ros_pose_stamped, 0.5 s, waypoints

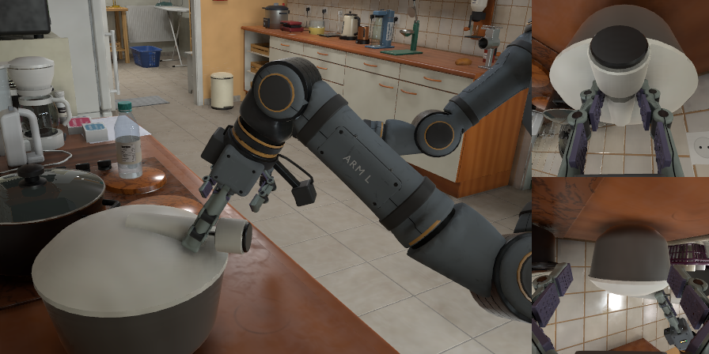R 651 87 969, 23 84 -49, -97 26 0, 106. L 589 355 1056, 50 -3 -87, -8 99 -8, 37. Camera 349 905 1371, 25 -89 -37, -96 -27 2
right_pose: {position: {x: 0.6509, y: 0.0872, z: 0.9690}, orientation: {x: -0.526, y: 0.686, z: 0.305, w: 0.401}}
right_gripper: {position: 0.1060}
left_pose: {position: {x: 0.5893, y: 0.3550, z: 1.0564}, orientation: {x: -0.048, y: 0.965, z: -0.026, w: 0.258}}
left_gripper: {position: 0.0374}

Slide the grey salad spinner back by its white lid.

right_pose: {position: {x: 0.6510, y: 0.0872, z: 0.9690}, orientation: {x: -0.526, y: 0.685, z: 0.306, w: 0.401}}
left_pose: {position: {x: 0.5790, y: 0.4561, z: 1.0581}, orientation: {x: 0.117, y: 0.959, z: -0.060, w: 0.250}}
left_gripper: {position: 0.0010}
